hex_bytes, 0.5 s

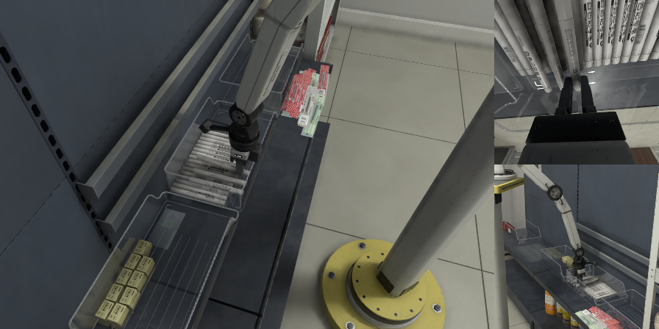R -7 676 585, -6 100 3, 31 -1 95, 12. Camera 719, 1 75 66, 100 -1 0

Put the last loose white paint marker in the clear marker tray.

7E77F8840800800800ABB
